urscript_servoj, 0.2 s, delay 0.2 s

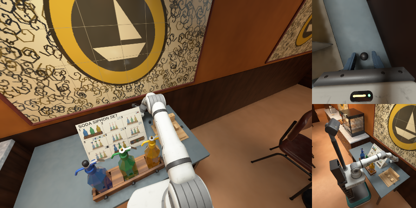R joints 1 75 58 39 51 -111, 766 101 761, 6 49 -87, 99 -10 1, 44. Torso joints 538. Base. Camera 5 126 1578, 73 -21 -65, -28 -96 0
servoj([0.0131, 1.3004, 1.0176, 0.6880, 0.8908, -1.9454])
rq_move(153)
set_torso([0.538])
set_base([0.000, 0.000, 0.0000])

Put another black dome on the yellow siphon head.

servoj([0.0131, 1.3017, 1.0154, 0.6873, 0.8920, -1.9444])
rq_move(222)
